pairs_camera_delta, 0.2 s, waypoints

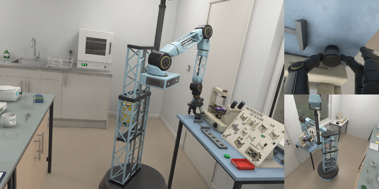R 508 188 2098, 15 92 37, -41 -28 87, 48, tips 0 -37 175, 30 96 176, 0 35 178, -30 96 176. Base. Camera 683, 13 -96 -25

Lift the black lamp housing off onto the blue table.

position x=+0 y=-2 z=-1 grip=+4 thumb thumb_x=+0 thumb_y=-3 thumb_z=+0 index index_x=+0 index_y=+1 index_z=+0 middle middle_x=+0 middle_y=+1 middle_z=+0 ring ring_x=+0 ring_y=+1 ring_z=+0 | base forward=+0 left=+0 turn_left=+0.0
